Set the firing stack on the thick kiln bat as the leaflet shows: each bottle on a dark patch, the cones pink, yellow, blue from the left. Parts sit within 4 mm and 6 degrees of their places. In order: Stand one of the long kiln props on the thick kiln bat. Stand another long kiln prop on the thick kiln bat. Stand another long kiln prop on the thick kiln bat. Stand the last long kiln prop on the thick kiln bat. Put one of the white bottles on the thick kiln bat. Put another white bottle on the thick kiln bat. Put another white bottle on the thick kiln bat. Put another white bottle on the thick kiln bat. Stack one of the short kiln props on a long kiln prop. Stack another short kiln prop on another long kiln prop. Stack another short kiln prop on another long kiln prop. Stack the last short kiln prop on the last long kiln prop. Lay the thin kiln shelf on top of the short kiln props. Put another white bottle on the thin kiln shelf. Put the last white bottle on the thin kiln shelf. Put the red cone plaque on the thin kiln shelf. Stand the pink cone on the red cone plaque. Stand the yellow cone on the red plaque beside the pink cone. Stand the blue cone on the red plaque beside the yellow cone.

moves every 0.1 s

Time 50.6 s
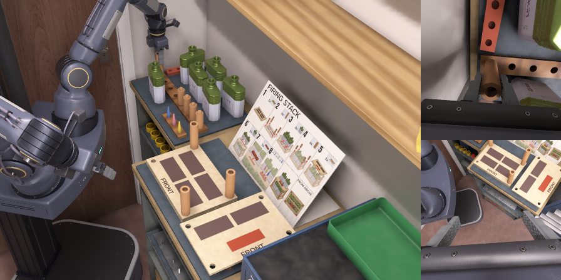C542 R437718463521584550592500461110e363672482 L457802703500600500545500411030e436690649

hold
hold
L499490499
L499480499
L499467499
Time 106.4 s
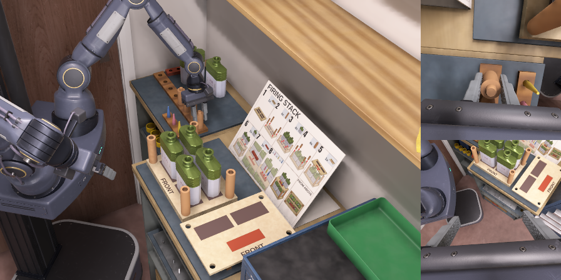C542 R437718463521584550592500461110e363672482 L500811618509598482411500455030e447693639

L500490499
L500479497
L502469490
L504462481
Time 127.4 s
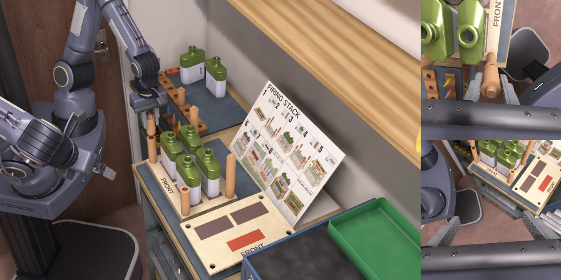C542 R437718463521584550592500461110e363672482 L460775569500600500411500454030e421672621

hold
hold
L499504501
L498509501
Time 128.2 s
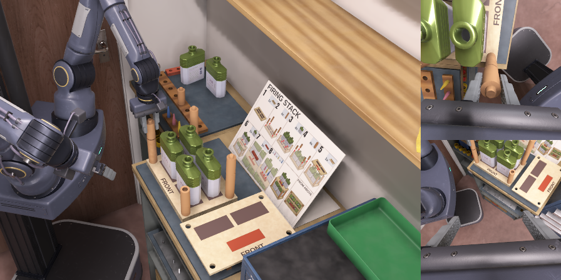C542 R437718463521584550592500461110e363672482 L460781570500600500411500454030e424673619

hold
hold
L499500501
hold
L499500501500500500511
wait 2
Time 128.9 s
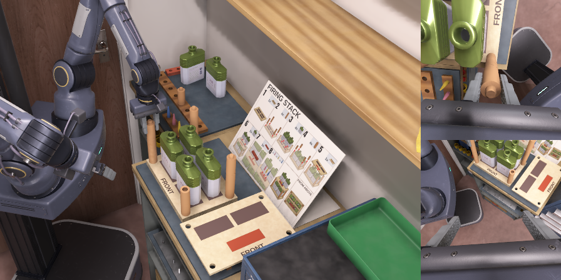C542 R437718463521584550592500461110e363672482 L460781570500600500411500454030e424673619

hold
L499497500
L499484500
L499469502
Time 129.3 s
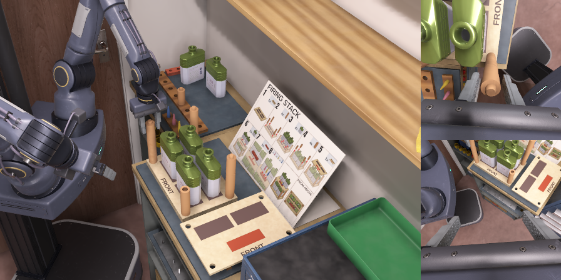C542 R437718463521584550592500461110e363672482 L460779569500600500411500454041e423673620

L501460512
L505461523
L509477537
L511497548
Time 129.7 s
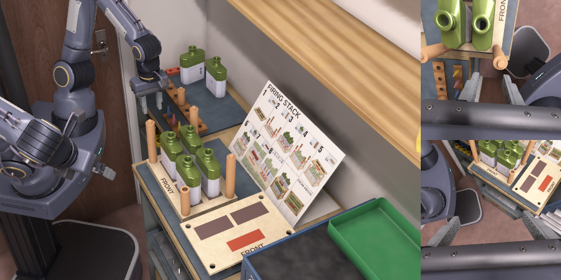C542 R437718463521584550592500462110e363672482 L462765579500600500411500454041e413671629

L512512552
L512517553
L513520552
L512520550
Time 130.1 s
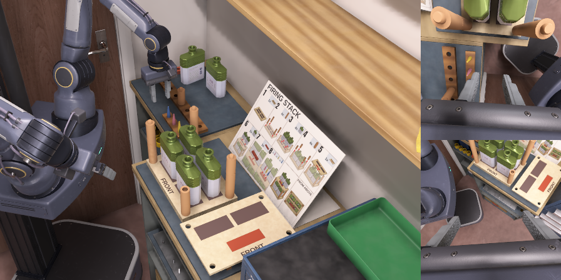C542 R437718463521584550592500461110e363672482 L468771600500600499411499454041e409672633

L512520552501501499500
L512519550
L512519550
L512520551
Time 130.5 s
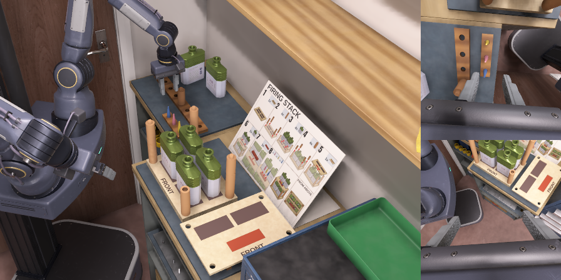C542 R437718463521584550592500461110e363672482 L473780623500600500411500455041e413673635

L512519550
L512519550
L512519549
L511521547
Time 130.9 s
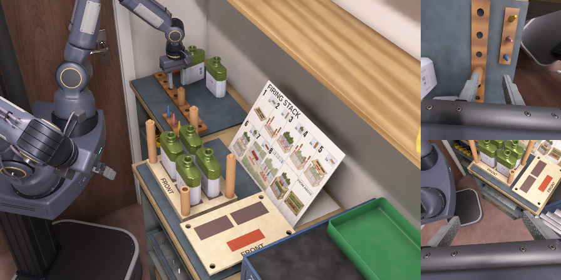C542 R437718463521584550592500461110e363672482 L478788641500600500411500455041e422677637

L508522536
L505521524
L502512511
hold
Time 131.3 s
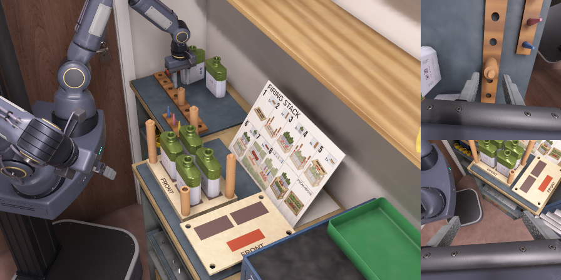C542 R437718463521584550592500461110e363672482 L482797655500600500411500455041e430682640

hold
hold
hold
hold
L499499499
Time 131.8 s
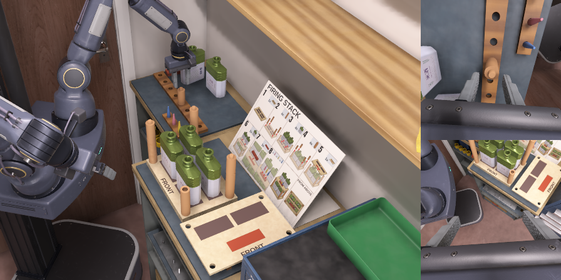C542 R437718463521584550592500462110e363672482 L482797655500600500411500455041e430681640

hold
hold
hold
L498512500
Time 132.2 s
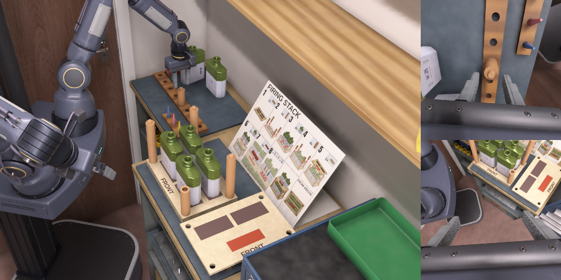C542 R437718463521584550592500461110e363672482 L482798655501600500411501455041e430681640

L498525499
L498530499499499500500
L498527500
L498519501500500500500
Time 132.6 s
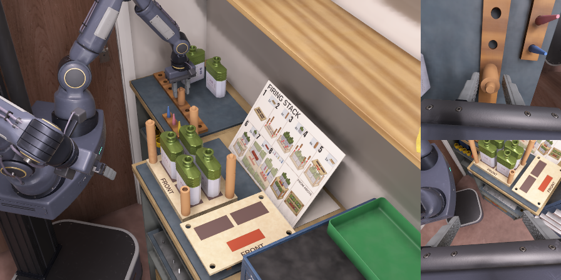C542 R437718463521584550592500461110e363672482 L481810655500600499411500454041e437687642

L499510500
hold
hold
L499499500500500500495
hold
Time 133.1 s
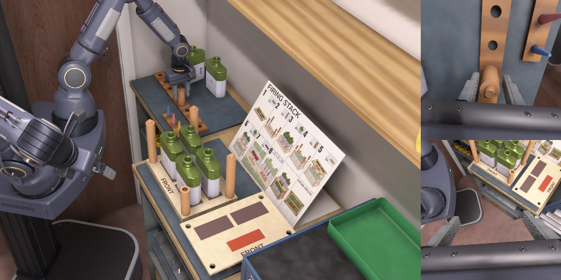C542 R437718463521584550592500461110e363672482 L481812655500600500411500455041e439688642

hold
hold
L500499500500500500495
hold
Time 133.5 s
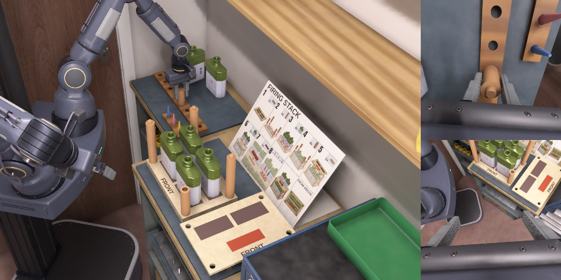C542 R437718463521584550592500461110e363672482 L481811655500600500411500455031e439688642

L499500500500500500495
hold
L499500500500500500495
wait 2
L499491499
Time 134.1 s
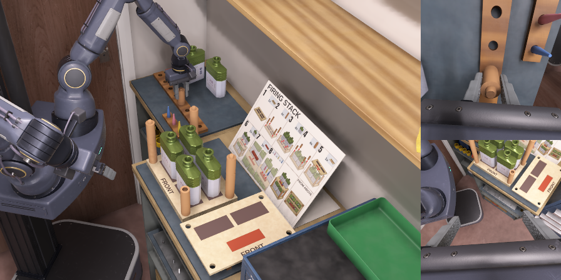C542 R437718463521584550592500461110e363672482 L481812655500600500411500455030e439688642

L499481496
L500470486
L500465474
L501463465
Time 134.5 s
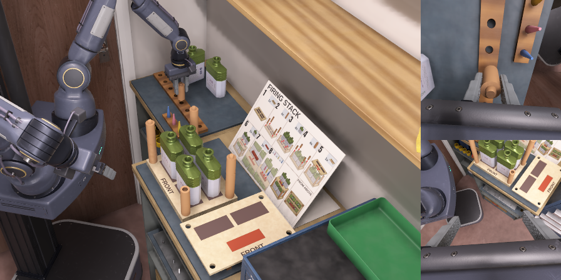C542 R437718463521584550592500462110e363672482 L482802651500600500411500455030e432682639

L501463459
L502465457
L502466457
L502465457
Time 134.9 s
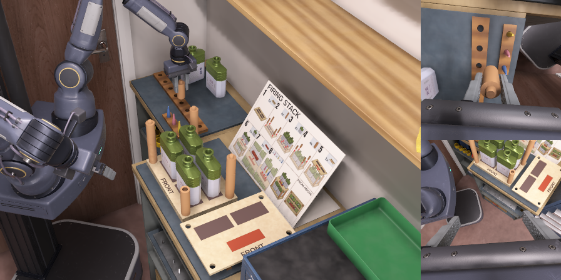C542 R437718463521584550592500461110e363672482 L483785631500600500411500455030e423676634

L502464456
L501465456
L502465456
L502466458
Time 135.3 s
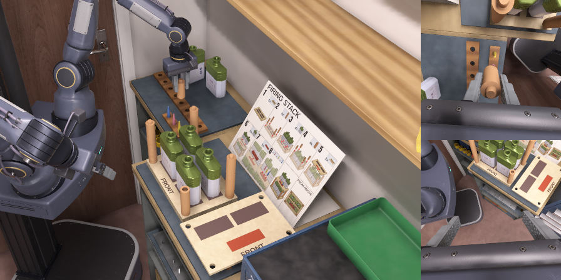C542 R437718463521584550592500461110e363672482 L484772614500600500411500455030e418673631

L502466458
L501467455
L501473454
L502483449
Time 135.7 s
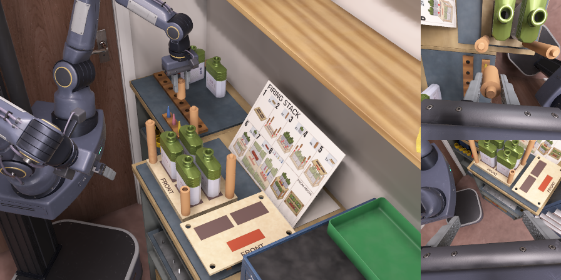C542 R437718463521584550592500461110e363672482 L485757592500600500411500455030e419673627

L502493447e517501475
L502498445
L503499445
L502500446
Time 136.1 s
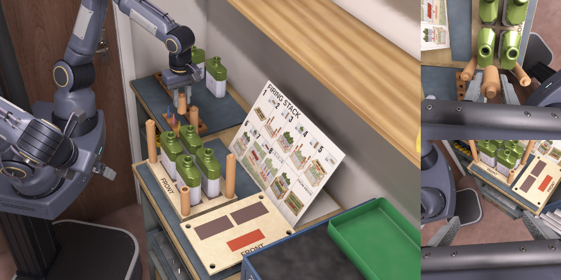C542 R437718463521584550592500461110e363672482 L486755569500600500411500454030e427674615

L502501445
L502501447
L502501446
L502500447
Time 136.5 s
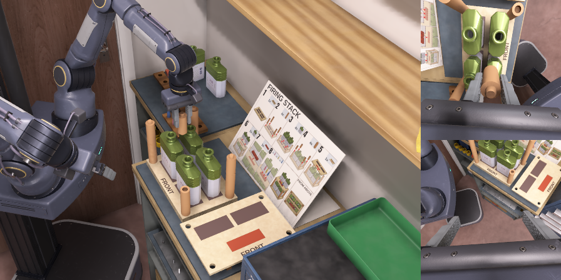C542 R437718463521584550592500461110e363672482 L487756545500600500411500455030e435678600

L503502446
L503508448
L502517451
L501529458
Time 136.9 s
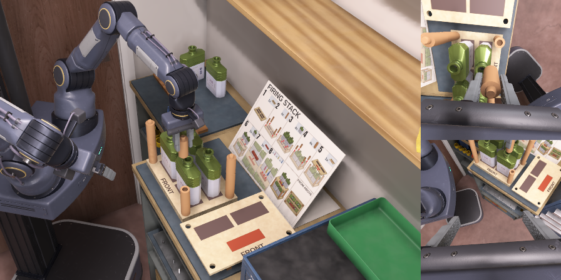C542 R437718462521584550592500461110e363672482 L489760522500600501411500455030e441686582

L501537468
L501536480
L501528489
L500516497
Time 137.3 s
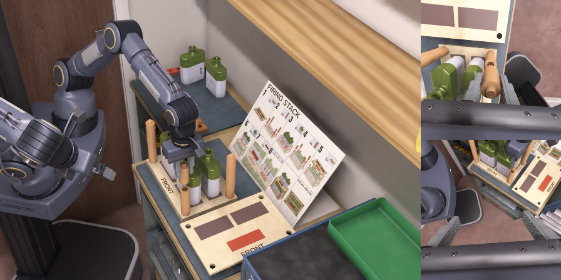C542 R437718462521584550592500461110e363672482 L489774511500600500411500455030e445695573

hold
L500499502
hold
hold
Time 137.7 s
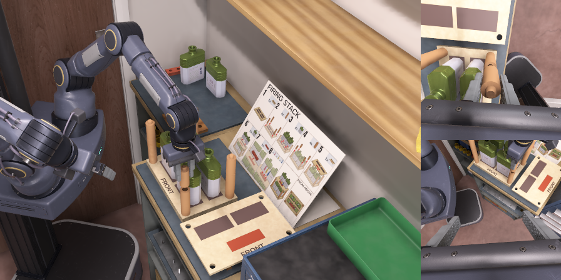C542 R437718463521584550592500462110e363672482 L489776511500600500411500455030e445695572

L500504502
L500508502500500499500
L500509502
L500507501
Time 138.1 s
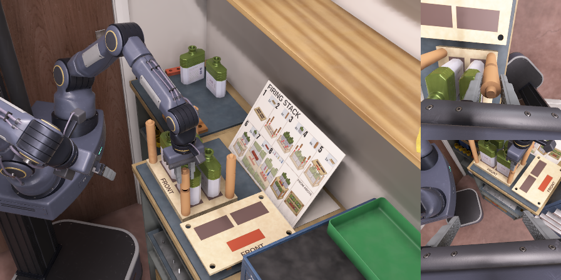C542 R437718462521584550592500461110e363672482 L490778511501600500411501455030e446696572

L499507501
L499506501
L499503501
hold
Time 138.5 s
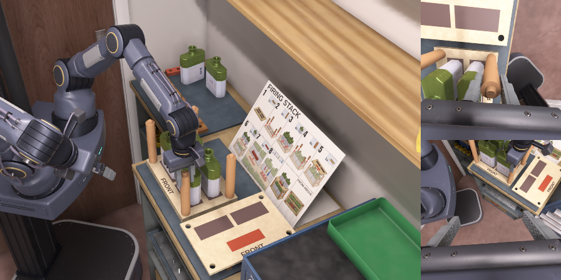C542 R437718462521584550592500461110e363672482 L490782511501600500411501455030e446697571

hold
hold
L499499502
hold
hold
L499499502
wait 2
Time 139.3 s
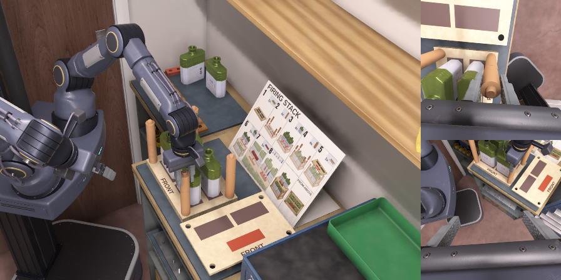C542 R437718462521584550592500461110e363672482 L490782511501600500411501455030e446696572

L500499502500500500511
hold
hold
hold
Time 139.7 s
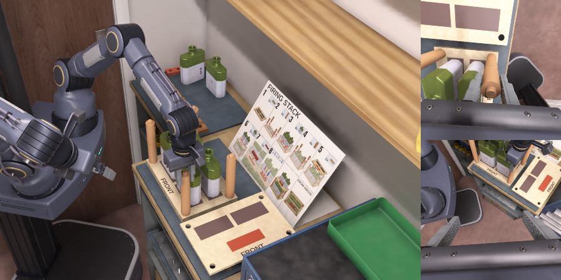C542 R437718462521584550592500461110e363672482 L490781511501600500411501455037e447696572

hold
hold
L499497501
L499486501
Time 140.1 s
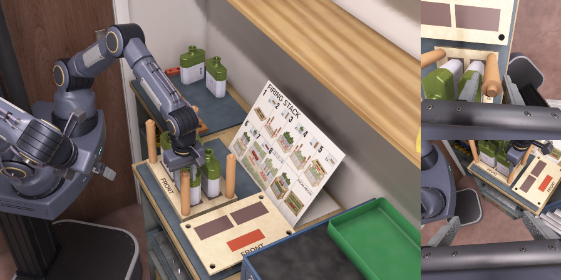C542 R437718462521584550592500461110e363672482 L490781511501600500411501455041e446696572

L498472501
L494461504499503500500
L490458508500507500500
L483468512500512500500
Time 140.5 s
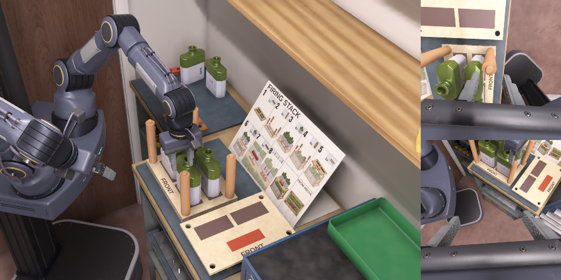C542 R437718463521584550592500462110e363672482 L487765513501600500408501461041e443691576

L477482515500516500500
L475492517500518500500
L475496517500518500526
L475499517500517500500
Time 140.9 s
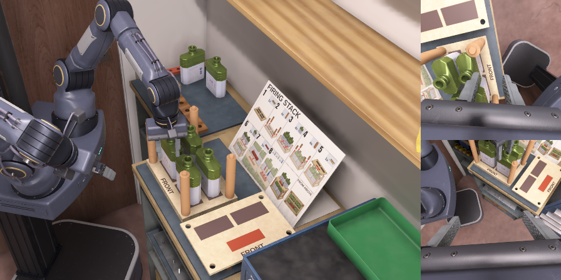C542 R437718463521584550592500462110e363672482 L478762519501600499401501483041e438683585

L475500517500518500500
L475500517500518500500
L475500517501517500500
L475500517501517501500
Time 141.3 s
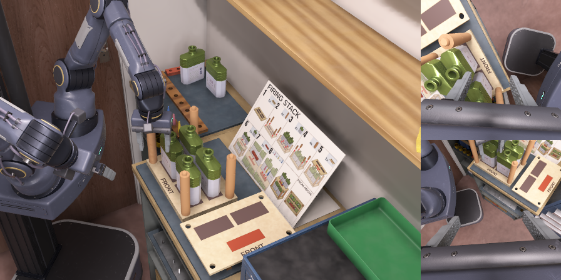C542 R437718463521584550592500462110e363672482 L466762527501600500401501513067e434678593

L475501516500518501500
L475501517500517500500
L475500517500517500500
L475499517500518500500
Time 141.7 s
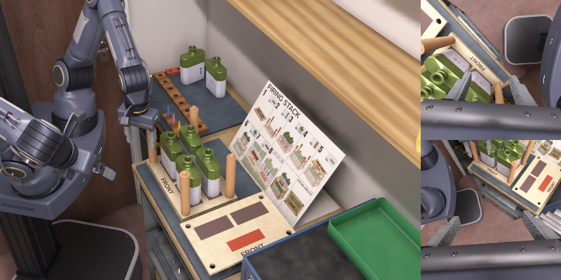C542 R437718463521584550592500462110e363672482 L456762533500600499408501539067e430675601

L475500517500518500500
L475503517500517500500
L476505516500516500500
L481510513501513500500
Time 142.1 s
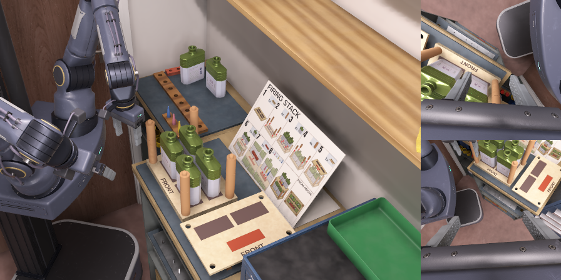C542 R437718463521584550592500462110e363672482 L445764540501600499420501560067e426673609

L488514508501509500500
L494510504
hold
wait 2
L498500499499499501500
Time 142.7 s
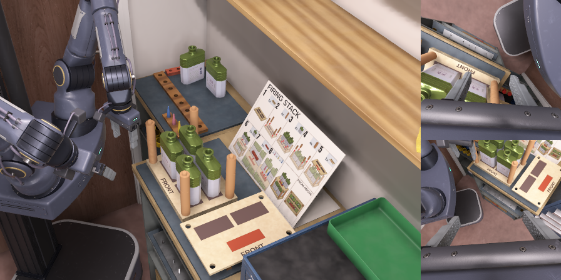C542 R437718463521584550592500462110e363672482 L444768541500600500424500565067e426673609

L497502493497498502500
L495504484495496503500
L492505476493493505500
L490507467490490507500e507504484
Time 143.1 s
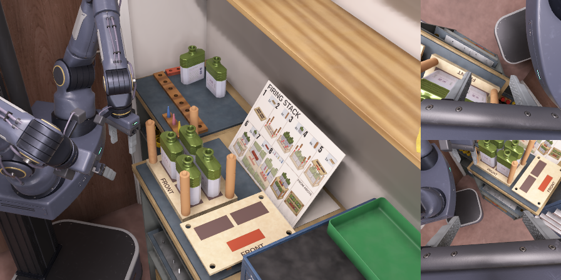C542 R437718463521584550592500461110e363672482 L442769535496600493420500560067e428674606

L489508459488488509500e508505479
L488509451487485510500e511508476
L488509445486481512500e513511473
L489510438485477514500e514513469
